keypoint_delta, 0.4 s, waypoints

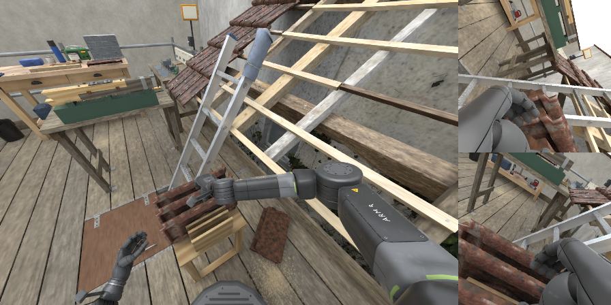R -118 572 377, -23 97 10, -49 -20 85, 50, tips 15 14 124, 21 79 126, 4 79 126, -12 80 122, -27 82 109. L -353 686 230, 68 -22 70, 66 -23 -71, 46, tips 15 -16 125, 21 -78 125, 4 -78 125, -12 -79 122, -27 -80 109. Base. Head 0 40. Camera 1400, 0 67 74, 100 0 0

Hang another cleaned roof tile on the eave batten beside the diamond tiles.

R500524500500499500501499501t500501500i500500500m500499500r500500500l499500500 L520553510499522512480500510t500500500i500501500m500500500r500500500l500499500
